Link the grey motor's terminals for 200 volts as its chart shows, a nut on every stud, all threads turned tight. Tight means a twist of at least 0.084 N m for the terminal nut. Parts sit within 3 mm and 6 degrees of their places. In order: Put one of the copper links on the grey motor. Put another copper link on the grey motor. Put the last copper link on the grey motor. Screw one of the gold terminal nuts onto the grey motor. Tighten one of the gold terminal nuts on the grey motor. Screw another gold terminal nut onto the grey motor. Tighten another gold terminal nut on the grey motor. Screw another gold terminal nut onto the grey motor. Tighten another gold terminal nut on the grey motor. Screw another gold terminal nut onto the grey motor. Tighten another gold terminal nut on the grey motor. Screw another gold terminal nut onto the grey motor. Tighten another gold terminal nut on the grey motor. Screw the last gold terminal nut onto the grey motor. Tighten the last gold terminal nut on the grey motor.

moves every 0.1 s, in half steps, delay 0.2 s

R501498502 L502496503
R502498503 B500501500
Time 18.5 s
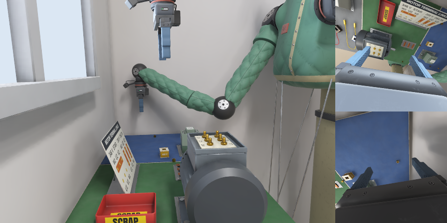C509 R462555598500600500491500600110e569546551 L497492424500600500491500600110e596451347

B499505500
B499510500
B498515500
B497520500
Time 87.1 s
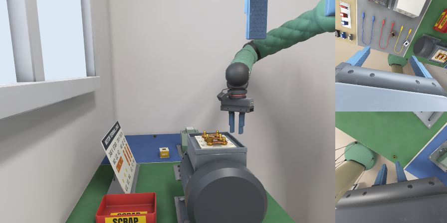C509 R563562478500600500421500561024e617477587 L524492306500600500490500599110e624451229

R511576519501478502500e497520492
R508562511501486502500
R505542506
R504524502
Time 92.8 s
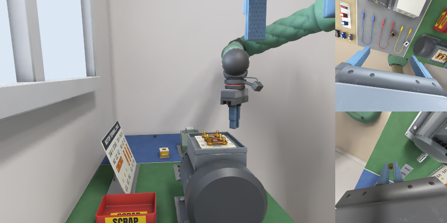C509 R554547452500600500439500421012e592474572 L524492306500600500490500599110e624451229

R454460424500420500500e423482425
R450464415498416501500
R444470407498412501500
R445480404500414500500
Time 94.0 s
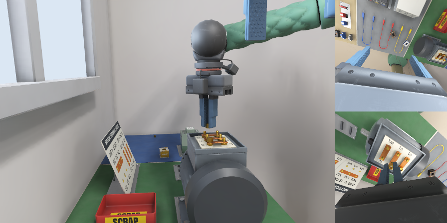C509 R524537405500600500573500431012e555469527 L524492305500600500490500599110e624451229

hold
hold
R501498502
hold
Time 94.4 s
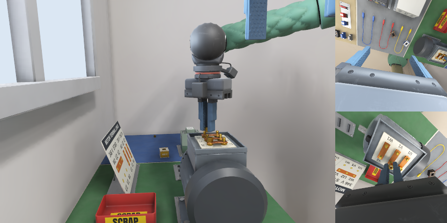C509 R523538404500600500573500432012e554469526 L524492305500600500490500599110e624451229

hold
R501498504
hold
R502496503
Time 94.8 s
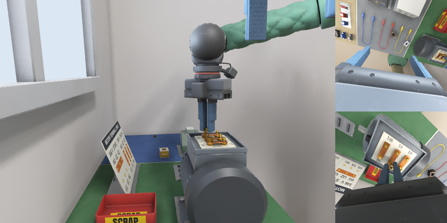C509 R523538404500600500573500432012e554469526 L524492305500600500490500599110e624451229

hold
hold
R502502503
R504506502500498500500
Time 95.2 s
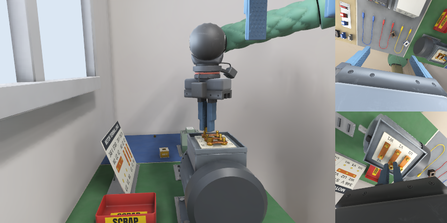C509 R523538404500600500573500432012e555469526 L524492305500600500490500599110e624451229

R504510502
R502512503
hold
hold
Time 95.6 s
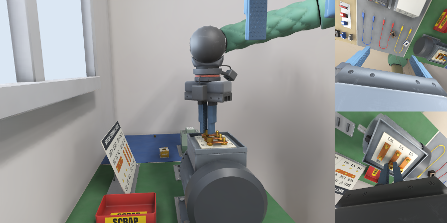C509 R523540404500600500573500432012e555470526 L524492305500600500490500599110e624451229

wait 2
R503498500
hold
R503498500
hold
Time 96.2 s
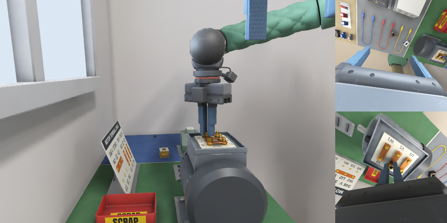C509 R523541404500600500573500432012e555471526 L524492305500600500490500599110e624451229

hold
R503502500
R503506500500508500500
R503504500500546500500
R504502499498588501500
R504502499498608501500
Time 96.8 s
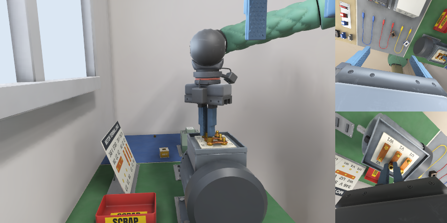C509 R523542404500600500572500430012e555471526 L524492306500600500490500599110e624451229

R504502499499612498500e504530492
R504502499499612498500
R504502499498612501500
R504502499498614501500
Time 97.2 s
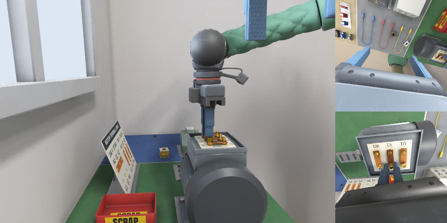C509 R523542404500600500507500400012e556476526 L524492305500600500490500599110e624451229

R503502500499614498500
R503502500499614498500e507534490
R504502499498612501500
R504502499498612501500
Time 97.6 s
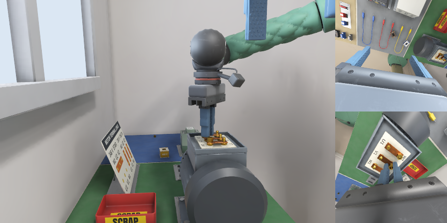C509 R523542404500600501432500427012e558483525 L524492305500600500490500599110e624451229

R504502499497614500500
R504502499497612500500
R504502499497614500500e511538487
R504502499497612500500
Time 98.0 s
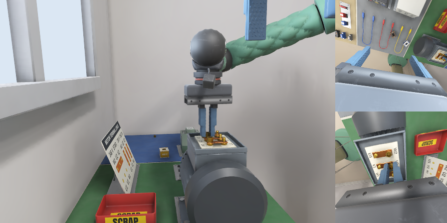C509 R523542404499600501400499501012e560490525 L524492305500600500490500599110e624451229

R504502499497610500500
R506502501497614500500
R506502501499616498500e514544482
R506502501499616498500
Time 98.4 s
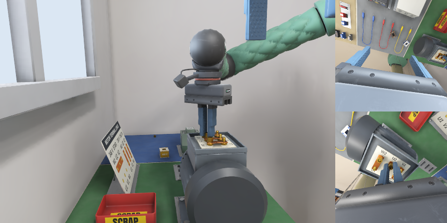C509 R523542404500600500433499574012e563497523 L524492305500600500490500599110e624451229

R504502499498618501500
R504502499498616501500
R504502499497620500500e521550475
R504500499497618500500
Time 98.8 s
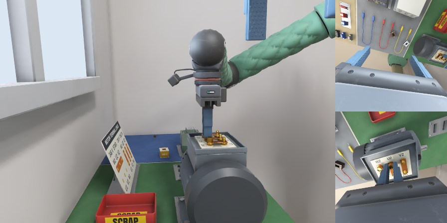C509 R523542404499600501513499599012e567506521 L524492305500600500490500599110e624451229

R504500499497616500500
R504500499497606500510
R504500499497562500508
hold
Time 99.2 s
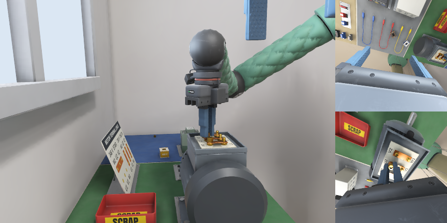C509 R523542404500600501584500554012e572517516 L524492305500600500490500599110e624451229

R502498503
R502498503500486500500e490488500
R502498503500442500500
R500496503500404500500
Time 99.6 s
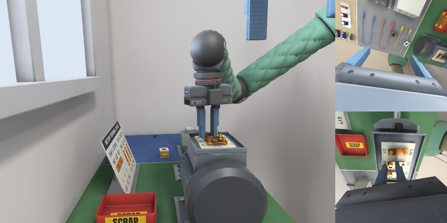C509 R524542404500600500596500530022e574521515 L524492305500600500490500599110e624451229

R501496504500388500500
R501496502500384500500e471448514
R503496500500382500500
R501496502500382500500
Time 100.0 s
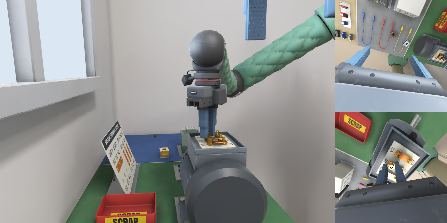C509 R523542404500600500562500579020e570513518 L524492305500600500490500599110e624451229

R502498503500384500500
R502498503499386498500e478456504
R502496503499386498500
R501496502500386500500
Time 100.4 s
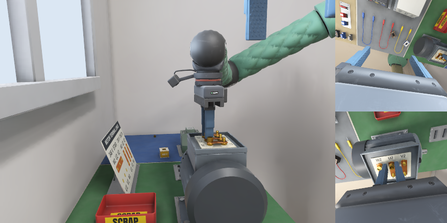C509 R523542404499600500479500598020e566503522 L524492305500600500490500599110e624451229

R503498500500388500500
R504496502500390500500
R501496502500388500500e483464497
R502498503500390500500
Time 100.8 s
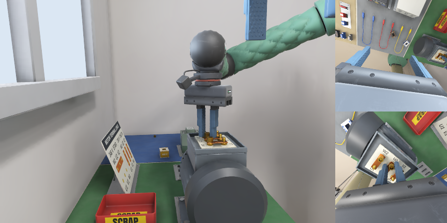C509 R523542404500600500413500549020e562494524 L524492305500600500490500599110e624451229

R502496503500392500500
R502498503500390500500
R501496502500388500500
R503496500500390500500e485470493
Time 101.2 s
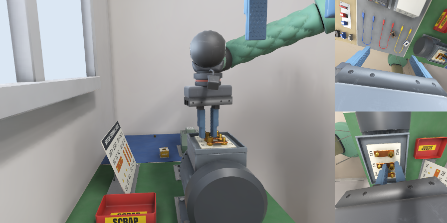C509 R524542404500600500405500469020e560487525 L524492305500600500490500599110e624451229

R501496502500390500500
R502496503500390500500
R504498502500388500500
R501496502500388500500e488474491
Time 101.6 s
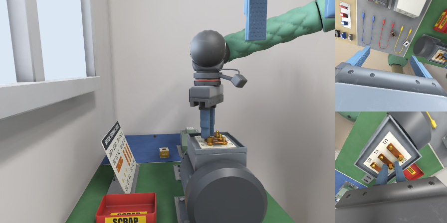C509 R523542404500600500459500409020e557480525 L524492305500600500490500599110e624451229

R501496502500390500500
R502498503500390500500
R504498502499410498480
R502498503499454498500
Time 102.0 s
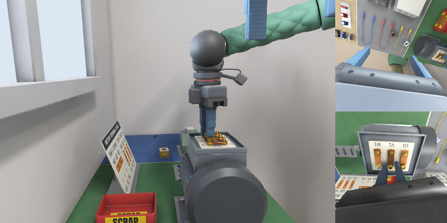C509 R523542404500600501540501408020e555474525 L524492305500600500490500599110e624451229

R501496502
hold
hold
hold
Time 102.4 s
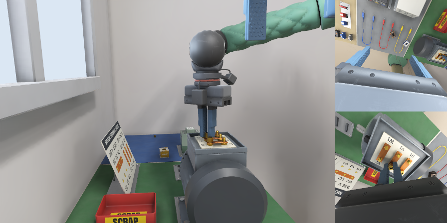C509 R523542404500600500574500432012e555472526 L524492305500600500490500599110e624451229

R504496499498548501500e498510491
R504496499498594501500
R504496499500612500500
R504496499500612500500
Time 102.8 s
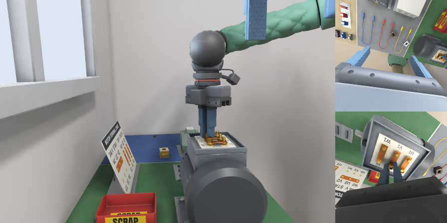C509 R523542404500600500556500417012e555472526 L524492305500600500490500599110e624451229

R504496499498612501500
R504496499498612501500e505530489
R504496499497612500500
R504496499499616498500
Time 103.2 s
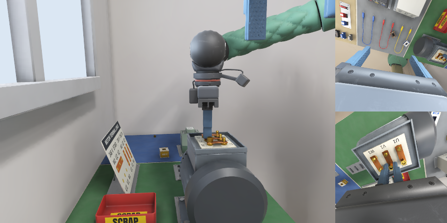C509 R523542404500600500478500402012e557478526 L524492305500600500490500599110e625451229

R504496499500614500500
R504496499498614501500e506532488
R504496499497616500500
R504496499497616500500
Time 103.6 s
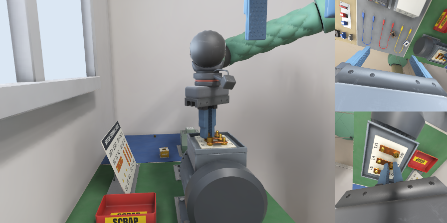C509 R523542404500600501413500450012e559484525 L524492305500600500490500599110e625451229

R504496499497614500500
R504496499497612500500e509536486
R504496499498614501500
R504496499498614501500
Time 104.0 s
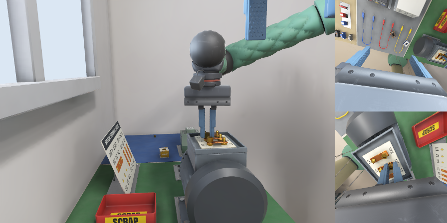C509 R523542404500600500405500531012e561491525 L524492305500600500490500599110e625451229

R504496499497614500500
R504496499497616500500e513542481
R504496499497616500500
R504496499498618501500
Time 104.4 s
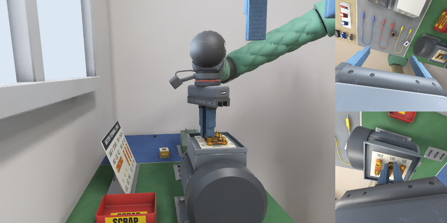C509 R523542404500600500460499592012e564499523 L524492305500600500490500599110e625451229

R504496499498620501500
R504496499497618500500e518548474
R504494499497618500500
R504494499497618500500
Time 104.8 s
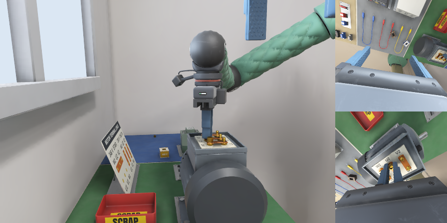C509 R523543404500600501544500590012e568509520 L524492305500600500490500599110e625451229

R504494499497604500510e520546470
R504494499497560500508
R504494499498524501500
hold
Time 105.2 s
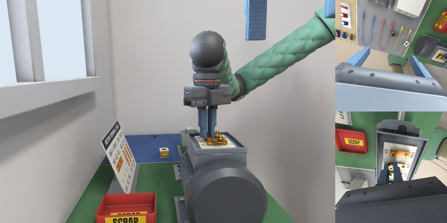C509 R523543404500600501594500534012e573518516 L524492305500600500490500599110e624451229

R501498502499486498500
R500500503499442498500
R501498504500404500500
R501496504500388500500e470448517
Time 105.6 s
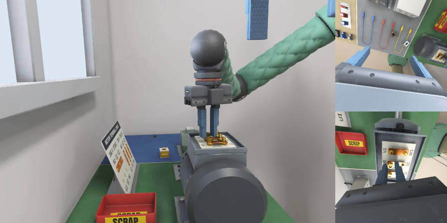C509 R524542403500600500592500539020e573519515 L524492305500600500490500599110e624451229

R502496503500384500500
R502496503500384500500
R503496500500382500500
R503496500500384500500e476454505
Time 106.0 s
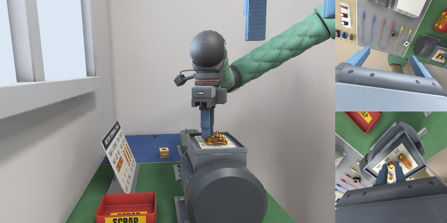C509 R523542404500600500533500594020e568509520 L524492305500600500490500599110e624451229

R502498503499384498500
R501496504499384498500
R501496502500388500500
R503496500500388500500
